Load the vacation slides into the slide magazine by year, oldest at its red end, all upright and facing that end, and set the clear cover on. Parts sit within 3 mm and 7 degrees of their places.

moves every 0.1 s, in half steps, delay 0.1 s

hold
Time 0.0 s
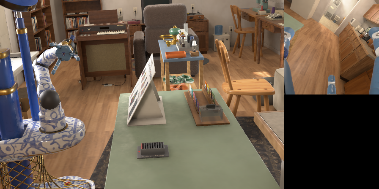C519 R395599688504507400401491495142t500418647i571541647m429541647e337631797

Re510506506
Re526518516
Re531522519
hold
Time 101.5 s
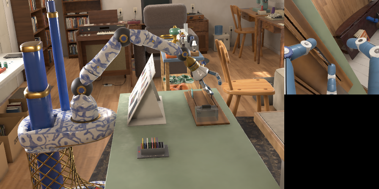C519 R586657717562579501541469414063t500461647i535520646m466520647e472580708

Rt500502500i498499500m502499500
Rt500508499i493496499m508493498
Rt500514496i489494496m515487494
R500496500t500511497i491495497m512489496
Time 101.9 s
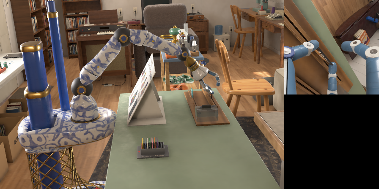C519 R586657717562579501541469414052t500465646i527515645m470519646e472580708

R500482500t500506498i499500500m507491497
R498466496t500503499i507505503m503492499
R487456476t500502499i509505503m500493499
R472452453t500501500i508505503m498495500
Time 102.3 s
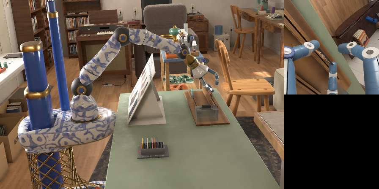C519 R586652716562579501541469414048t500465646i522513644m471519646e469577706

R460460430500500503500t500501500i506503502m498496500
R453472416499498504500t500501500i505503501m499498500
R451482409499498504500t500501500m500499500
R449486408499500504500i503501500m501500500
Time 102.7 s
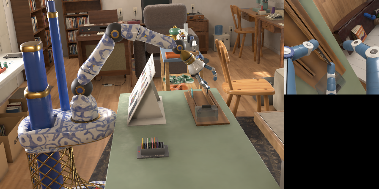C519 R576645700561579501542469415056t500463647i530517646m467518646e460570697

R449488408499498504500i502501500
R449490408499498504500t500502499i499500499m503499499
R449494405499498504500t500503499i497499499m504498499
R449496408498498506500t500504499i496498499m506496499
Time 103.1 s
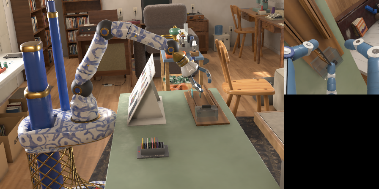C519 R566642682559581501543469415057t500463647i531518646m468518647e452567691

R449496408t500506499i494496499m507495498
R448498407497500503500i496497499
R445502407496500502500m505495499
R447504408494500500500t500504499i501501500m502495499
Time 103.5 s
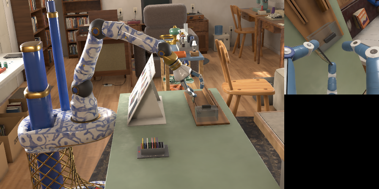C519 R554642661557582500545469416051t500465646i526515645m470519646e445565684

R448506409496500499500t500503500i503502501m501495500
R445506410494500498500t500502500m500496500
R444508411494500498500t500502500i503502501
R445510410494502498500t500502500m501498500
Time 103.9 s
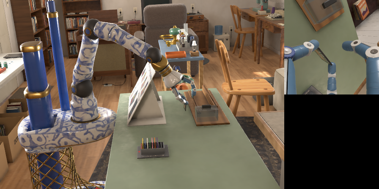C519 R542643641558581497545465418053t500464647i528516645m469519647e439564679

R444510408494502495500t500501500i502501501e473502467
R444508411494502495500
R444508411494502495500
R446510412494502495500
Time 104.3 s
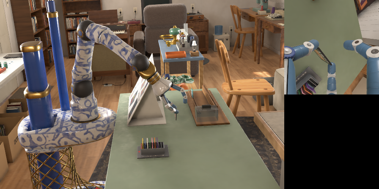C519 R529645621561579493543460419056t500464647i530517646m468519647e433564673

R443512413495504493500i501500500
R445514417
R454514427497502497500m501499499
R465514445
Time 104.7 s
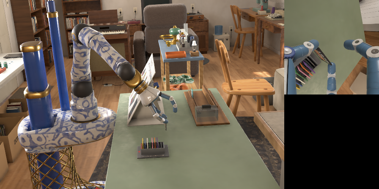C519 R517647602564576490540456419056t500464647i530517646m468519647e428567664

R475510461
R483508473
R492504485
hold
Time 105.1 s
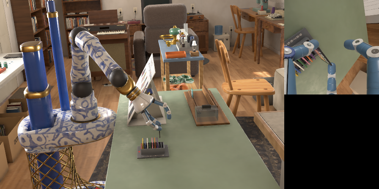C519 R511650592564576489539455420057t500464647i531517646m468519646e427569659

hold
hold
R502502504501498498500
R502506507501496498500
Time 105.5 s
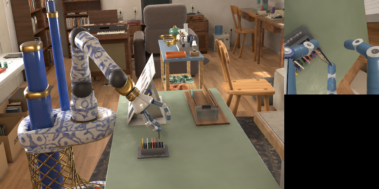C519 R510650592564576489539455420057t500464647i531517646m468519646e426570659

R500516506501496498500
R500524503
R500528500
R500528500
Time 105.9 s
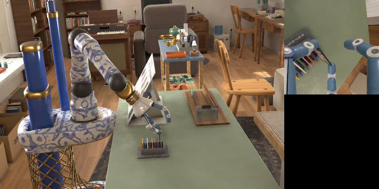C519 R511654593565575491541455420057t500464647i531517646m468519646e426571657

R500524500
R500518500
R500512503
R499508504502500501500
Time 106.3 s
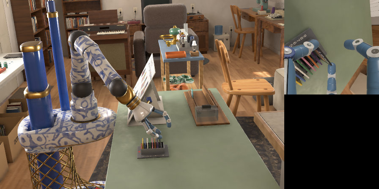C519 R511659593565575491541455420057t500464647i531517646m468519646e426572654

R500508500504500501500
R500512494508500499500
R501516490514500499500
R500520487518500500500
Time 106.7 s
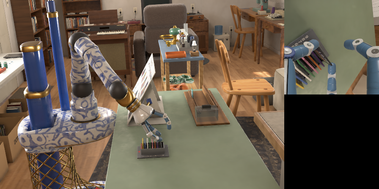C519 R511662592565576495540459418057t500464647i531517646m468519646e426574652

R501520490516500500500
R500518494510500501500
R500510497
hold
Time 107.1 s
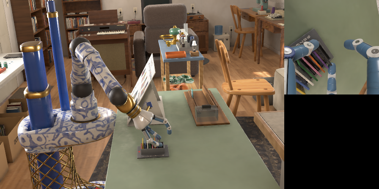C519 R511666591565576503541468414057t500464647i531517646m468519646e428579647

hold
Rm501499500
Rt500501500
Rt500499500m499500500
Rt500498500i501501500m499501500
Rt500497500i502501500m498501500
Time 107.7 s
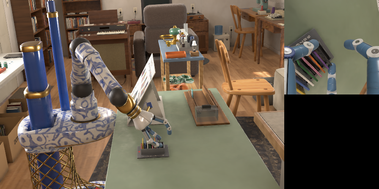C519 R511666591565576502541468414057t500463647i531517646m467519646e428579646

Rt500497500i503502500m497501500
Rt500496500i504502500m497501500
Ri503502500m498501500
Rm499500500
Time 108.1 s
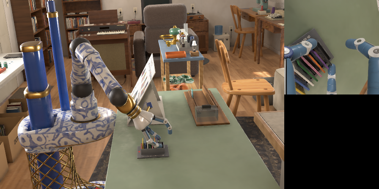C519 R511666591565576502541468414065t500459647i534519646m465521646e428579646

Ri501501500
R500496500
R500482500
R503466505
R514458527503500503500
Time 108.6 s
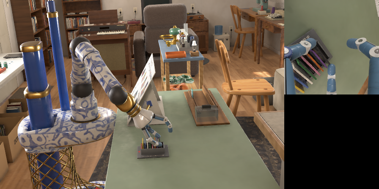C519 R511663591565576502541468414067t500458647i535520646m464520646e428578647

R525458555505498507500
R536470578504498511500
R543482591506496515500
R547490597507496519500
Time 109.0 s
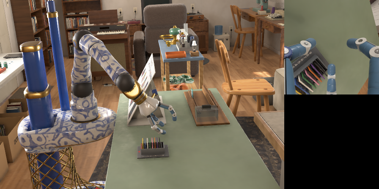C519 R517656604560580505543473414067t500458647i535520646m464520646e431572656

R545494598506496521500
R548496601506496521500
R545496598506496521500
R545496598506496521500
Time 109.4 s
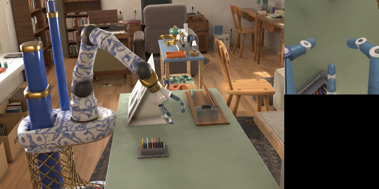C519 R528655629545588511550486414067t500458647i535520646m464520646e441568668

R544494600505498519500
R543496601503498518500e529502527
R540496602503498515500
R539496603502498513500
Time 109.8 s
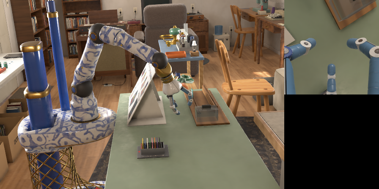C519 R538654651532594514552495415067t500458647i535520646m464520646e448569675

R536494603499498510500
R534496602496500507500
R532496605496500505500
R529498605496500502500
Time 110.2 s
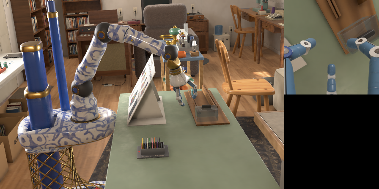C519 R545653672527596513553497415067t500458647i535520646m464520646e452569681

R529496605496502499500
R526496606494502498500
R526496606494502498500
R528496607494502495500
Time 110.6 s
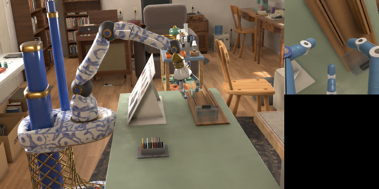C519 R551653695527596508551493415067t500458647i535520646m464520646e456569691

R528496607494502495500
R526496606495502493500
R526498606495502493500
R526500606495502493500
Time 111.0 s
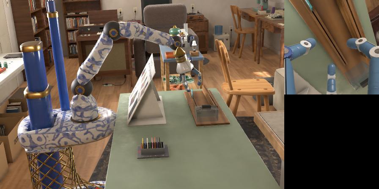C519 R558652718531595503549487414067t500458647i535520646m464520646e461570702

R524506599497502495500
R520508585500500494500e524522536
R517508567e521520525
R513508547500500497500e516518521
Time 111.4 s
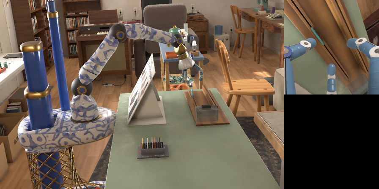C519 R563653738534594501548483414067t500458647i535520646m464520646e466575712

R509508533
R503504518
hold
hold
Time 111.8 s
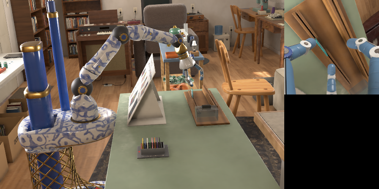C519 R565654745535594500548483414067t500458647i535520646m464520646e469579716

R497518495
R494538492
R500542494
R507536498
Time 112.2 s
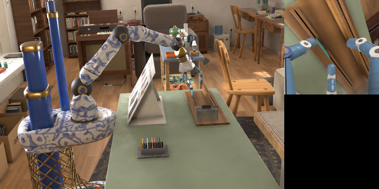C519 R564660744535594501548483414067t500458647i535520646m464520646e469579715

R508528499
R507520498
hold
hold
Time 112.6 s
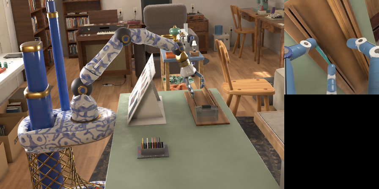C519 R566665743535594501548483414067t500458647i535520646m464520646e472581716

R500500500
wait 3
Rt500505499i496498500m504498500
Rt500510498i489494498m511494498
Rt500502500i499499500m501499500
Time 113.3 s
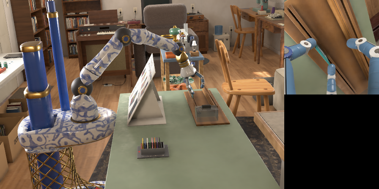C519 R566665743535594501548483414062t500461646i534520646m466519646e472581716

Rt500505499i493496498m507496498
R500490500t500500501i503501501m499500501
R500474500i502501501
R494460485m499499501
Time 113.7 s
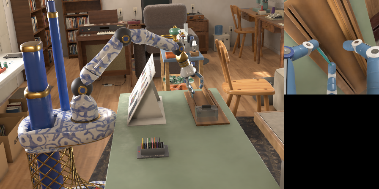C519 R566664743535594501548483414056t500463647i529517646m469519646e471580716

R486456457500500503500
R481464429
R478476411500500506500t500501499
R473486402
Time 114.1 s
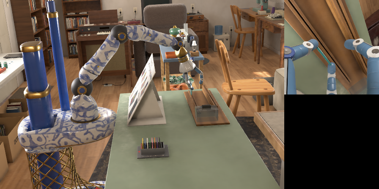C519 R563656734534594501548483414058t500463647i531518647m468519647e467576711

R471492397499500504500
R471492395498500506500t500501500
R473494399499500507500m501499499
R471496397498500506500
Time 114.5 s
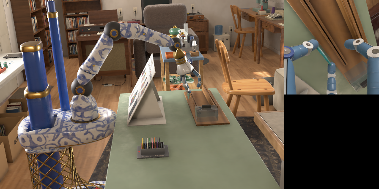C519 R556654709530595501549485414058t500463647i531518647m468519647e459570699

R471494397496500507500
R473494399496502507500t500502500m501499500
R474492397496502505500
R471492397496500505500m502498500
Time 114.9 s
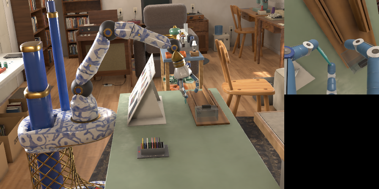C519 R549653686526597499549486414057t500464647i531518647m468519647e455568692

R470494399495498503500
R468496398495500503500e484498466
R469496400495500503500t500501499
R468496398494500500500
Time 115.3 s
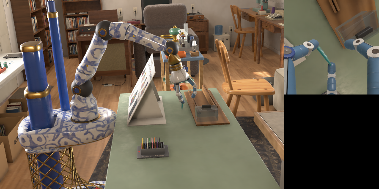C519 R542652664523597496550484415057t500464647i531518647m468518647e452567685

R467496399494500500500m502498499
R466494401494500498500
R466496401493500496500
R463494401494500495500
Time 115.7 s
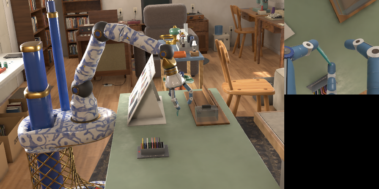C519 R535651644524597493550481416057t500463646i531518647m469518646e449567681

R463494401494500492500
R462494400492500491500
R460494401493500489500t500502500
R459498400493500489500
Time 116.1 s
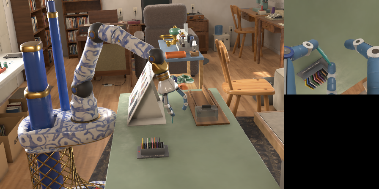C519 R526649619530595488549474417057t500463646i531518647m469518646e444568673

R459502403495500491500
R464506415495500493500m501498500
R473508430
R480508446500500497500
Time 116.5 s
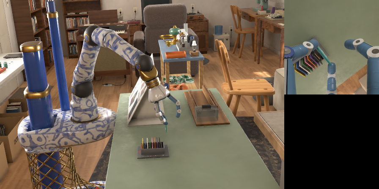C519 R517650599536592485548468418057t500463647i531518647m468518646e442571664

R485508462
R491506477m502498500
R496502492
hold
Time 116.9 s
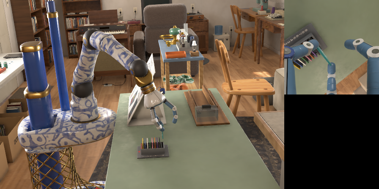C519 R515652592537592485548468418057t500464647i531518647m468518647e441573661

hold
R499502502500502500500
R496504502502504501500
R496510502
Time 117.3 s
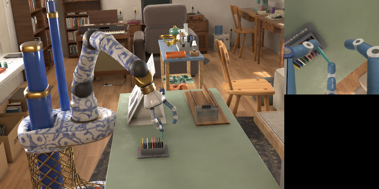C519 R514652592537592485547468418057t500464647i531518647m468518647e441573661

R499518502m502498499
R500524500
R500526500
R500524500
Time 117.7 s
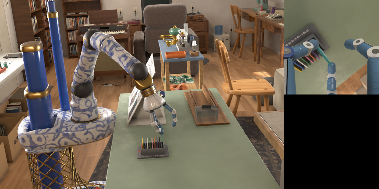C519 R514656592536592485546469417057t500464647i531518647m468518647e442573660

R500518500
R500512503
R499508504503500500500
R500508500506500500500
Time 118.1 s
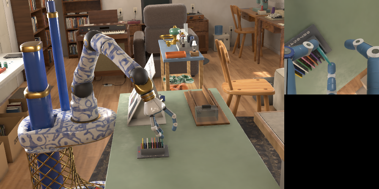C519 R514660592536592486546469417057t500463647i531518647m469518647e442574659

R500510494508500499500
R501516490513500500500e499520467
R499520489518500500500
R499520489516500500500
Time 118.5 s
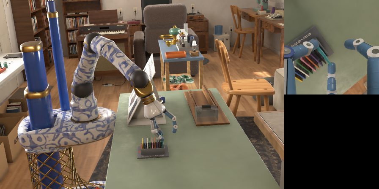C519 R514662592536593492546474415057t500463647i531518647m469518646e442577655

R501516493510500501500t500502500
R500510497
hold
Rt500502500
